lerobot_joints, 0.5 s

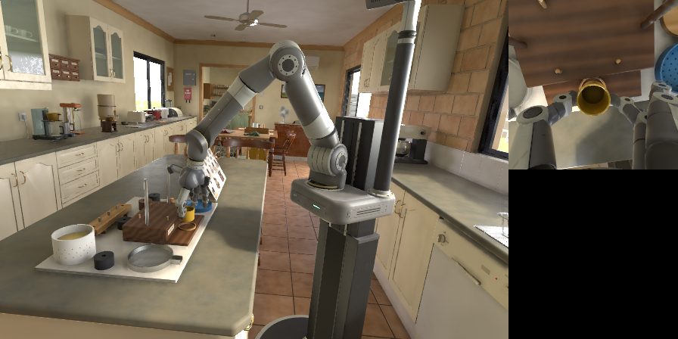R joints -12 32 -42 118 23 37 73, 525 -222 997, 12 -13 -98, -69 -73 1, 51, tips 0 -38 176, 30 107 171, 0 36 178, -30 95 176. Torso joints 837. Base. Camera 793 796 1426, -46 -85 -24, -89 46 5
{"j1.pos": -12.4, "j2.pos": 31.6, "j3.pos": -42.5, "j4.pos": 117.7, "j5.pos": 23.4, "j6.pos": 37.3, "j7.pos": 72.6, "grip.pos": 33, "thumb_x.pos": 0.0, "thumb_y.pos": -38.0, "thumb_z.pos": 175.8, "index_x.pos": 30.3, "index_y.pos": 106.6, "index_z.pos": 171.2, "middle_x.pos": 0.0, "middle_y.pos": 36.0, "middle_z.pos": 177.9, "ring_x.pos": -30.3, "ring_y.pos": 94.9, "ring_z.pos": 176.0, "t1.pos": 837.1, "forward.pos": 0.0, "left.pos": 0.0, "turn_left.pos": 0.0}

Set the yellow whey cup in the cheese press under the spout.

{"j1.pos": -9.6, "j2.pos": 34.4, "j3.pos": -38.8, "j4.pos": 118.3, "j5.pos": 28.2, "j6.pos": 33.0, "j7.pos": 70.9, "grip.pos": 24, "thumb_x.pos": 0.0, "thumb_y.pos": -25.9, "thumb_z.pos": 173.0, "index_x.pos": 30.3, "index_y.pos": 108.3, "index_z.pos": 170.4, "middle_x.pos": 0.0, "middle_y.pos": 17.3, "middle_z.pos": 173.6, "ring_x.pos": -30.3, "ring_y.pos": 94.5, "ring_z.pos": 176.2, "t1.pos": 837.1, "forward.pos": 0.1, "left.pos": 0.0, "turn_left.pos": 0.0}
